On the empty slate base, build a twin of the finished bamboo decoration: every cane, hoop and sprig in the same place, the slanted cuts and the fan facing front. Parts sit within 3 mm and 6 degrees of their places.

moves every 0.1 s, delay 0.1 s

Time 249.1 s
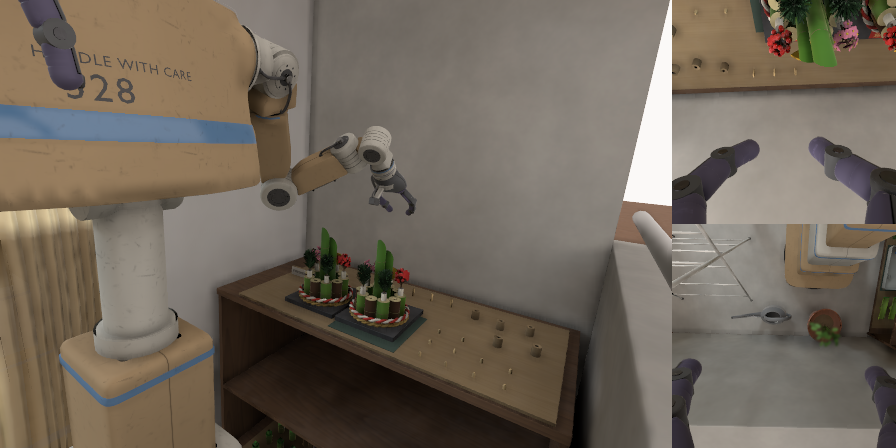C514 R447493296500600500559500581126t500426646i500574647e396421281 L545547499539572557418499557039t500528646i500473647e464533483

done
